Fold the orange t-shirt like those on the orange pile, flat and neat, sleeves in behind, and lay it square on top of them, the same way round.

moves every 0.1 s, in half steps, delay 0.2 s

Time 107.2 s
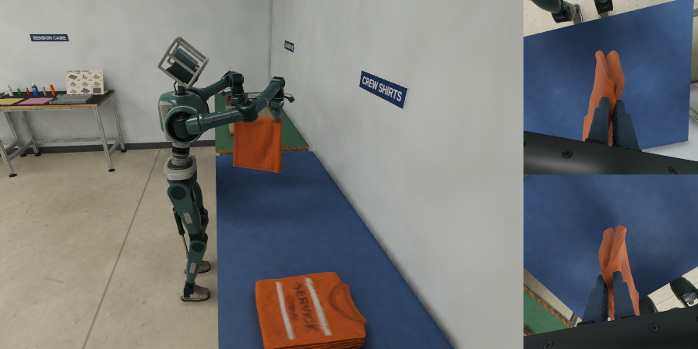C528 R523634663502600505468506406008e486601599 L469634681503600505532494595007e454593751

R493498472505530497500 L529498518504530496500e491492508
R493496472505530497500 L528498517505530497500
R494498471505530497500 L528498517507530495500
R495498469504528496500 L529498515505528494500
R494498471504528496500 L528496517504528496500e492494506
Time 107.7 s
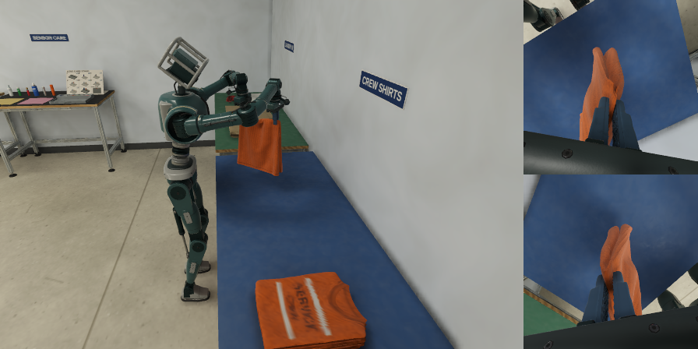C528 R521634655508599509443512418008e486602587 L477634686508599509556488582007e452592752

R493496472505528497500 L529496518505530497500e488486508
R493498472505530497500 L529498518505530494500e489488506
R494498471505530497500 L529498515505530494500
R495498469505528497500 L528498517507530495500
R495498469504528496500 L528498517507530495500
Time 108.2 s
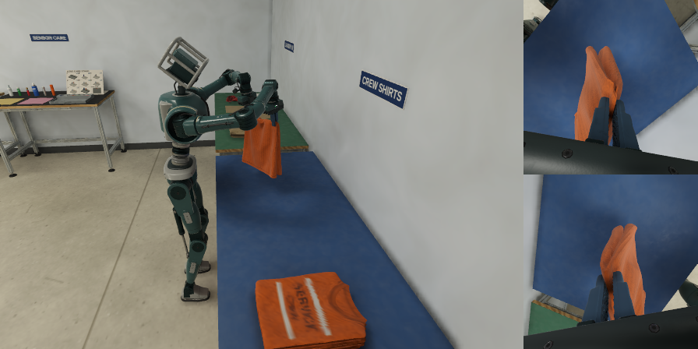C528 R520633647514598510424518437008e484602577 L485633690515598510575482563007e450591754

R494498471504530496500 L529498515505528494500
R490498478504528496500 L532498510503526494500
R491498484504524493500 L534498504504526493500
R491498486502522491500 L534500501504524493500
R489498485501524493500 L534500501502524491500
